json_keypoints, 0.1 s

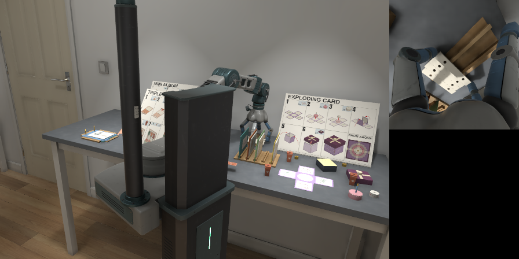R 64 -681 27, 0 0 -100, -92 -39 0, 108, tips 0 -62 158, 119 0 142, 0 65 158, -118 0 143. Base. Camera -678 553 557, 66 -68 -33, -71 -70 3
{"arm": {"points": [64.4, -680.7, 147.0, 123.0, -655.8, 26.9, 5.4, -705.6, 27.1], "thumb": [0.0, -62.1, 157.6], "index": [119.4, 0.0, 142.3], "middle": [0.0, 64.7, 157.6], "ring": [-117.6, 0.0, 143.3]}, "base": [0.0, 0.0, 0.000]}

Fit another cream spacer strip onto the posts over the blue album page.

{"arm": {"points": [64.4, -680.8, 183.8, 116.1, -658.8, 63.7, 12.2, -702.8, 63.9], "thumb": [0.0, -60.8, 157.6], "index": [119.2, 0.0, 141.8], "middle": [0.0, 62.4, 157.7], "ring": [-117.3, 0.0, 143.4]}}
